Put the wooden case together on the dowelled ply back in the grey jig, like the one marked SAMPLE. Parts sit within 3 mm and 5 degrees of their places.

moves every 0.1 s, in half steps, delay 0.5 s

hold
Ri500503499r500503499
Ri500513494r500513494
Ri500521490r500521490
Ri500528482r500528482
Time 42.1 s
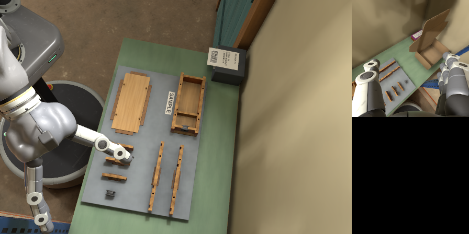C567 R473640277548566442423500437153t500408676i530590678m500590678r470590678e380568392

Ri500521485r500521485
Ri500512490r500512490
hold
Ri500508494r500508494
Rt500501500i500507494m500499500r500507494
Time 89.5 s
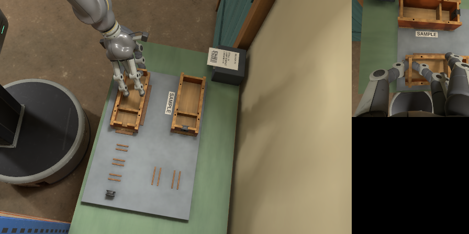C567 R493716387544589485480493402003t500485675i530595676m500511677r470595676e398581411

R500502500t500498500m500502500
Rt500496500m500503500
hold
Rt500497500
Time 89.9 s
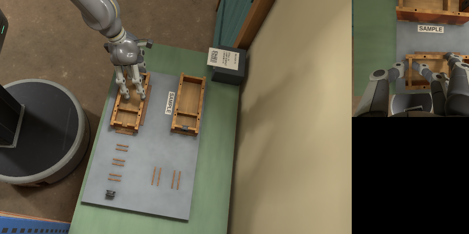C567 R494722387538592486480493402004t500485675i530595676m500512677r470595676e404584410

Ri500513493m500503500r500513493
Ri500520489r500520489
R498496500t500499500r500520488
R498480500i500515490r500518488
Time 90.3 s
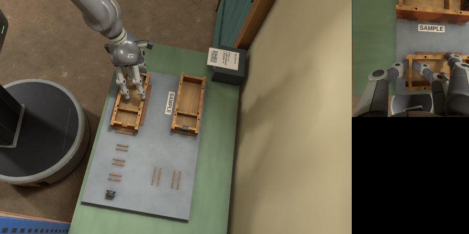C567 R494722387538592486480493402010t500482675i530595676m500515677r470595676e404584410

R500460498i500512491m500501500r500512491
R499434492i500510492r500508493
R496420479500500498500t500495500m500505500r500503497
R489436449499500496500t500494500m500506500r500503497
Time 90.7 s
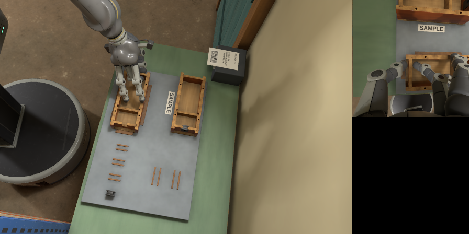C567 R494722387538592486480493402014t500480675i530611667m500517677r470612667e404584410

R482464421499500494500
R481488405498500491500i500501499
R481496403498500489500r500505496
R481500417498500491500
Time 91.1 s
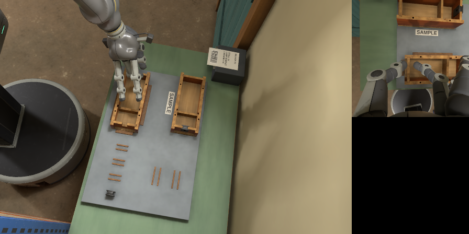C567 R494709385539591486480493402016t500479675i530623658m500519677r470621661e395579408

R484500430499500492500r500503497
R487502439499500494500r500500499
R488500445499500494500
R490500455499500494500
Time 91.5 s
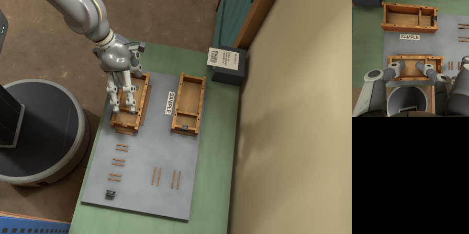C567 R490704366544588485480493402026t500474676i530624657m500524678r470622659e390575396

R492500458499502496500r500501500
R492500458499502496500
R492500458499500496500
R490500457499500496500
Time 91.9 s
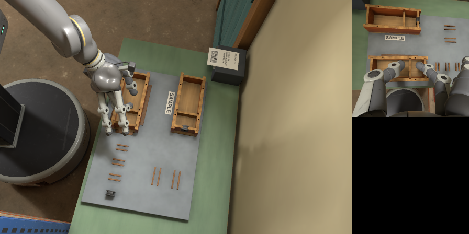C567 R487704352549586484480494402027t500474676i530625657m500524678r470624657e388573386

R491500460499500496500
R493500462499500496500
R491500462501500496500
R491500460501500496500
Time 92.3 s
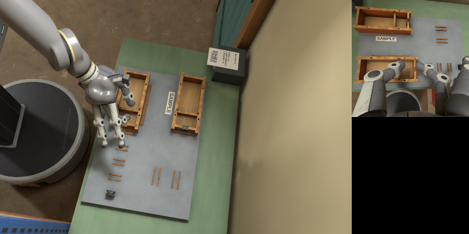C567 R485704342552584483479493402027t500474676i530625657m500524678r470626656e386573378

R492500456499500494500
R492500454499500494500
R490500453499500496500
R488500453499500496500
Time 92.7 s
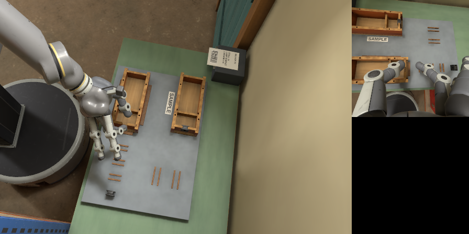C567 R483704334554582483479493403027t500474676i530625657m500524678r470625657e383574369

R488500445499500494500
R486500434499500492500
R484500424499500492500
R483502416498500489500
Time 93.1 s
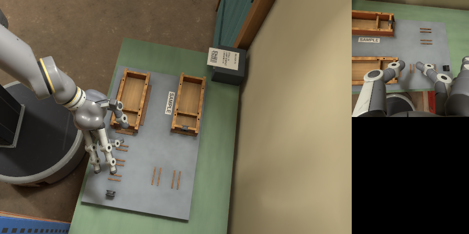C567 R481704323557580482479493403027t500474676i530625657m500524678r470625657e379575358

R481502407498500489500
R478506400498500489500
R480520411498500489500
R487548437499502492500e473558426
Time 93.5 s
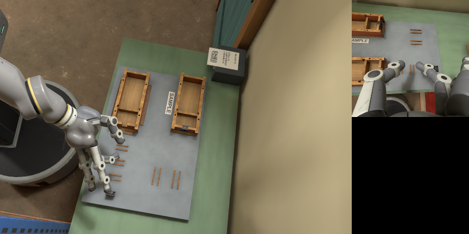C567 R478704309561577481478493403027t500474676i530625657m500524678r470625657e371579344

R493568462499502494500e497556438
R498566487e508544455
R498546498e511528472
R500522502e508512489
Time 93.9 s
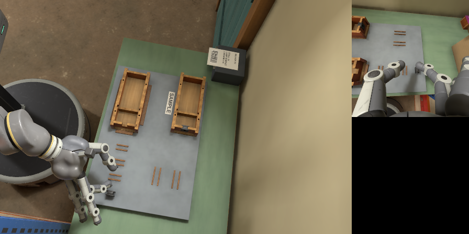C567 R474706289567572480478493403027t500474676i530625657m500524678r470625657e360589327

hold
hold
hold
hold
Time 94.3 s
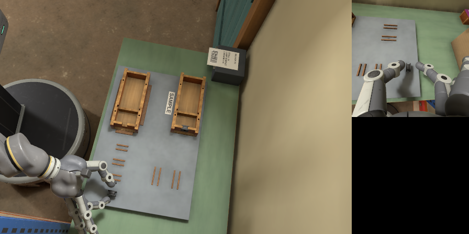C567 R473719284569570480477494403027t500474676i530625657m500524678r470625657e360599316

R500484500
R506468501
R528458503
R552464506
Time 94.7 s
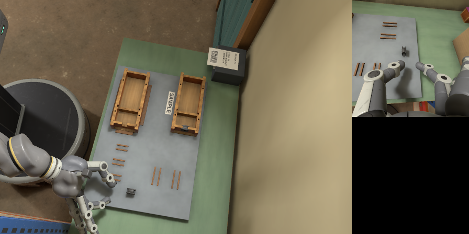C567 R473720284568570479477494403027t500474676i530625657m500524678r470625657e360599316

R560494507500502502500
R553526508
R532540504
R508538499
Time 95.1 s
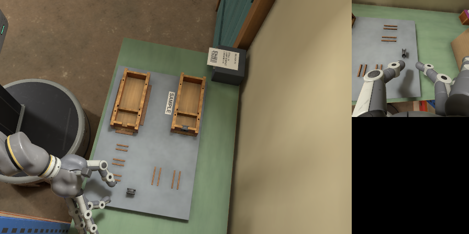C567 R475714284569570479477494403027t500474676i530625657m500524678r470625657e361596319

R498520500
hold
hold
hold
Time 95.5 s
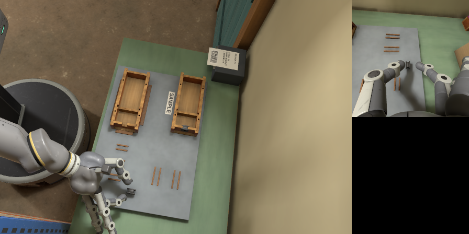C567 R486717286568571479477494403027t500474676i530625657m500524678r470625657e373597320

hold
R508512501500502500500
R516524503
R516532503500502500500
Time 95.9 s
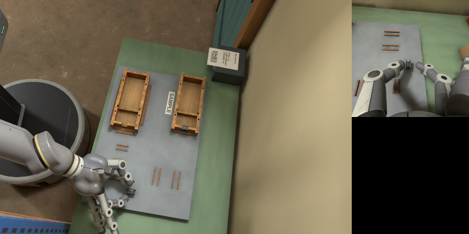C567 R486720286568570479476493403027t500474676i530625657m500524678r470625657e374599318

R508532501t500503500m500497500
R502520502t500504500m500496500
R500510502
Rt500504500m500496500
Rt500504500m500496500
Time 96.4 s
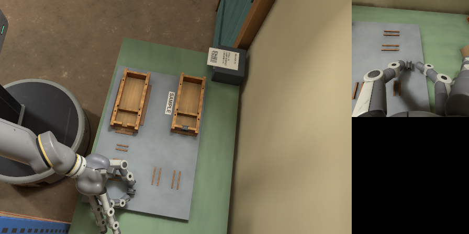C567 R488723286568570478475494403027t500474676i530625657m500524678r470625657e378602317

Rt500501500m500499500
R500498500t500504499i500497502m500495498r500498501
R500484500t500507498i500493506m500490497r500495505
R500464500i500493506r500490508
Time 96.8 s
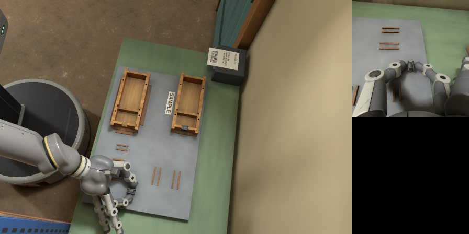C567 R489727286568570478475494403020t500477675i530625657m500520678r470625657e379604316

R499442506t500507498i500492506m500491497r500491507
R497432516i500492506m500491497r500492506
R494442542t500507497i500492506m500489496r500492505
R490460567i500492505r500492505
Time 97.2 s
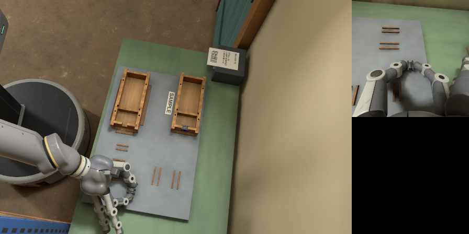C567 R489727286567570478475494403014t500480675i530623658m500517677r470623659e379603316

R488480585500498500500t500508497i500492505m500488495r500493505
R487494593i500492505r500492505
R487502593502498500500i500492505r500494503
R489502594i500492505r500500499
